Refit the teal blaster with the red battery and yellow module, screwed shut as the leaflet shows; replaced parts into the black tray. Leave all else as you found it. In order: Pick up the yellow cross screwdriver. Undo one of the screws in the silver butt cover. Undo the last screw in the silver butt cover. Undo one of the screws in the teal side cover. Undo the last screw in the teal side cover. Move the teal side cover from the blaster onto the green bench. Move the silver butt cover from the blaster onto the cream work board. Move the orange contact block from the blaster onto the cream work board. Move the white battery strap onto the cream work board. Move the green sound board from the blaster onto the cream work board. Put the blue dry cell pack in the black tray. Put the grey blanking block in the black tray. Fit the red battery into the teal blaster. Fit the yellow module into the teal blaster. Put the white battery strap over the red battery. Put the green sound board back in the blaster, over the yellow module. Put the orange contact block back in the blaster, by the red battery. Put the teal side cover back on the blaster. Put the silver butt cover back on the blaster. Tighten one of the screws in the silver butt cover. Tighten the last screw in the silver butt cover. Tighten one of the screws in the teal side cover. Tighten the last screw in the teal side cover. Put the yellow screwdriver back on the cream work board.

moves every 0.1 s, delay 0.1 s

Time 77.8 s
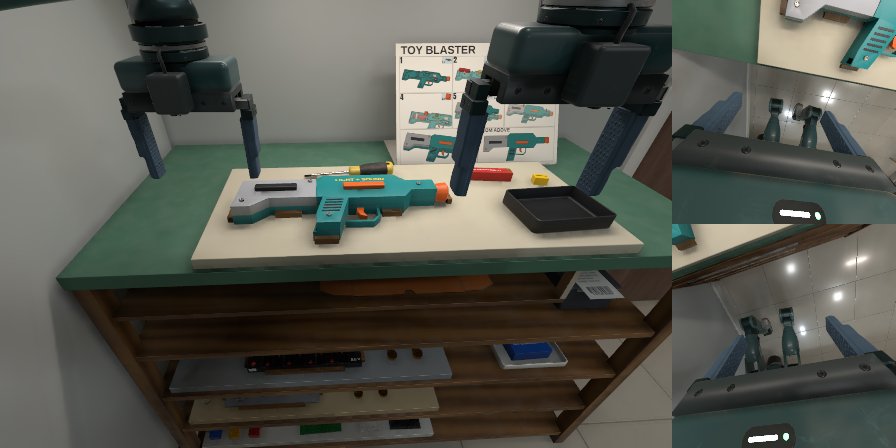C536 R542538315499600500600501500110e603497273 L458548340500600500600500500110e404506289 E500536

hold
R500498500 L500498500
R500492500e500492500 L500492500e500492500
R500483500e500483500 L500483500e500483500
R500476500e500477500 L500476500e500477500
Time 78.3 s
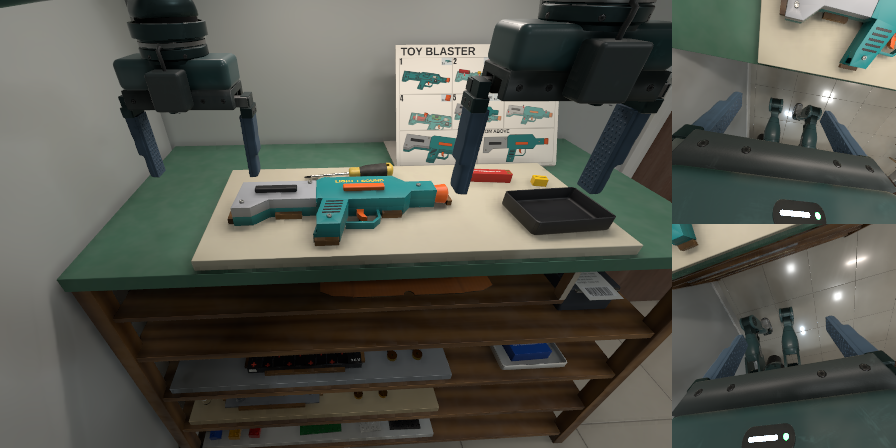C536 R542538315499600500600501500110e602497273 L458548340500600500600500500110e404506289 E500536

R500473500e499476500 L500473500e501476500
R500474500e499477500 L500474500e501477500
R500478500e500479500 L500478500e500479500
R500479500e500479500 L500479500e500479500
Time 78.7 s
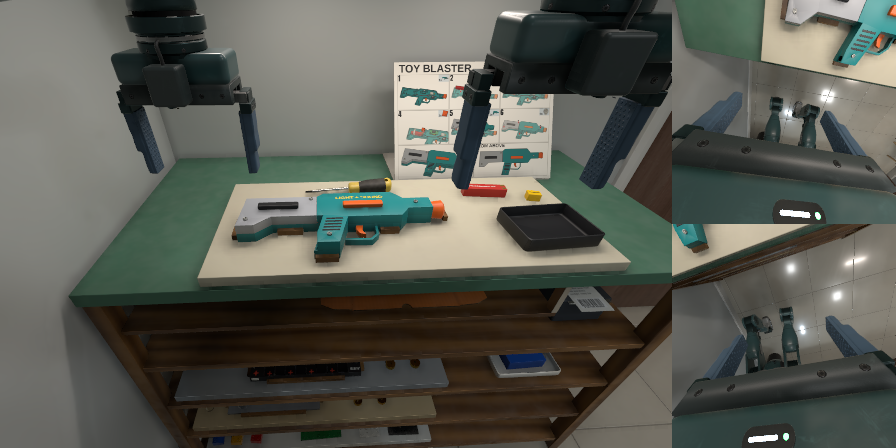C536 R542536315499600500600501500110e602498273 L458547340500600500600500500110e404506289 E500536

R500480500e500479500 L500480500e500479500
R500480500e500479500 L500480500e500479500
R500481500e500479500 L500481500e500479500
R500485500e501480500 L500485500e499481500
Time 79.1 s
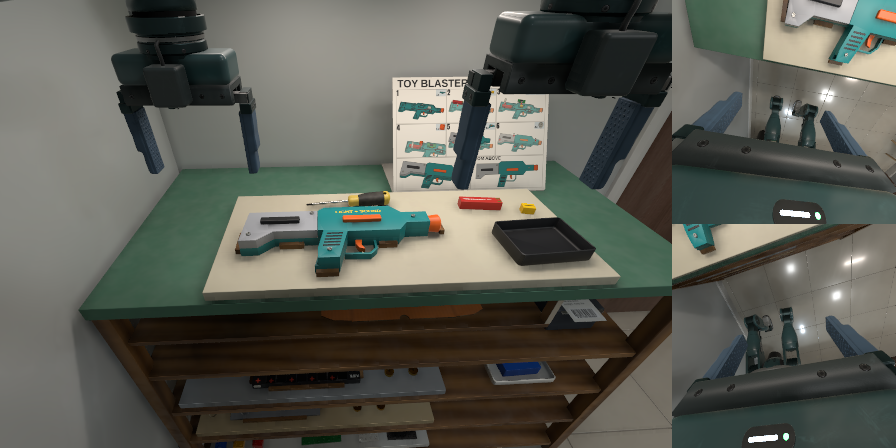C536 R542537315499600500600501500110e602496273 L458547340500600500600500500110e404505289 E500536

Re501488500 L500493500e498489500
R500498500
R500500500
hold
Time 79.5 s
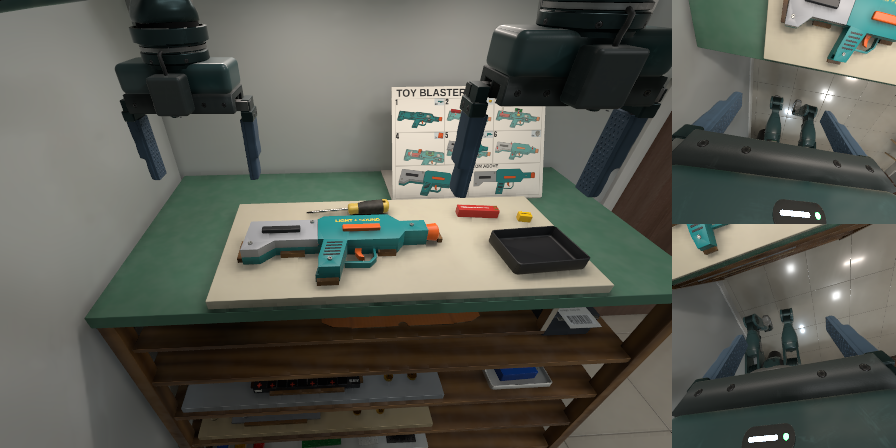C536 R542538314499600500600501500110e603497273 L458549340500600500600500500110e404506289 E500536

hold
R499502502500506500460 L497498506500498500460
R498505505500513500460 L492498514500495500460
R496509509500524500460 L485498524500491500460
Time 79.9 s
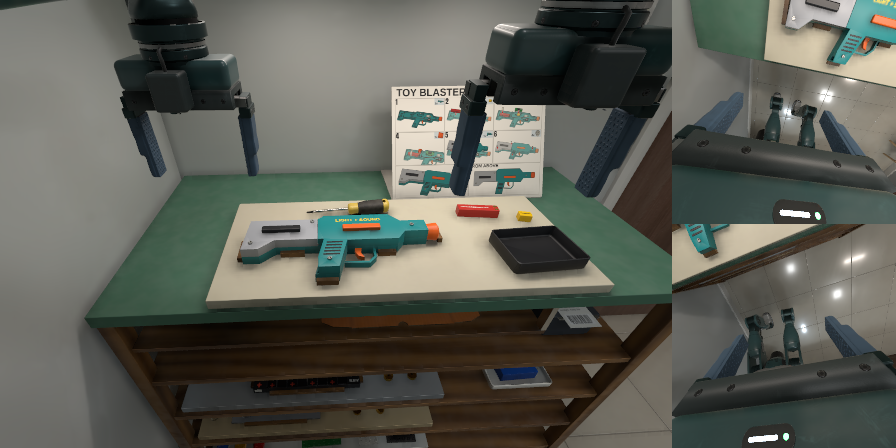C536 R541539315499600500600501491099e602496273 L457548343500600500600500503098e404506290 E500536

R494512511500533500460 L481498533500489500468
R493515513500540500462e489493504 L479497537500488500500
R493517514500543500500e487491503 L479497537501487500500
R493516514500544500500e487492504 L484497528501490500500
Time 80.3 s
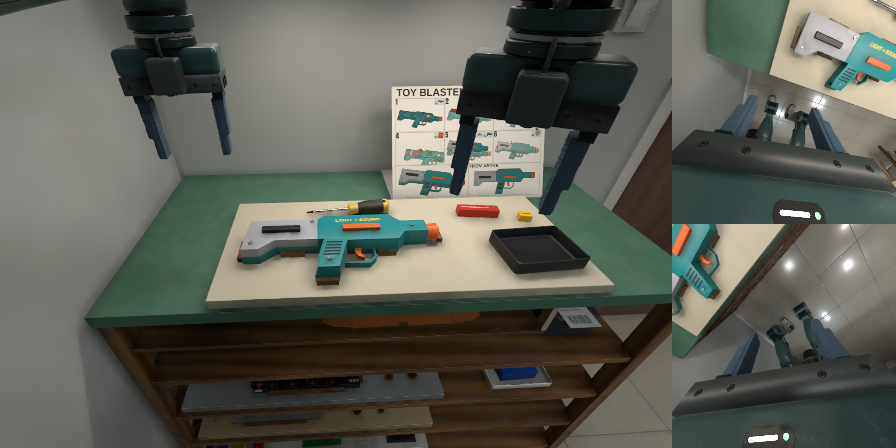C536 R539544320500600500585500448069e599495275 L450547355500600499598500518067e408508293 E500536

R493516514500544500500e486493505 L489498519501493500500
R493517515501543500500e485493506 L495499510
R493516515501543500500e485494506
R492516514500544500500e488501510
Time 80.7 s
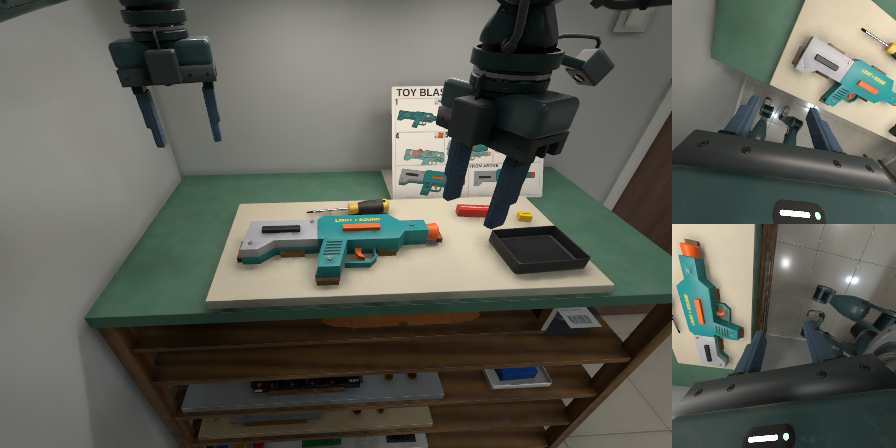C536 R535552327500600500529500404052e591491278 L446547362500600500597500526066e413509296 E500536

R492516514500543500500e491506513
R493517514501543500500e493509515
R493516514501544500500e491507513
R492516514500544500500e491508514
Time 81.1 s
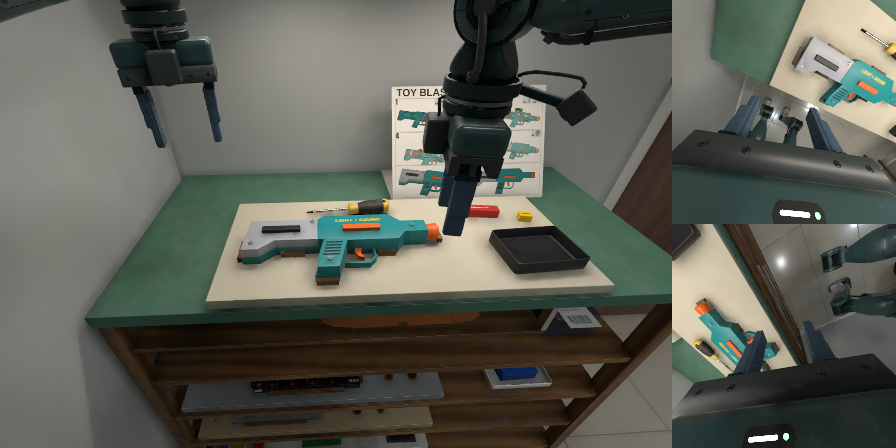C536 R533559332500600500474500403052e588493282 L446547362500600500597500526066e413509296 E500536

R492516514500544500500e490508513
R493517515501543500500e491510513
R493517515501543500500e489507511
R493516514500543500500e489508513
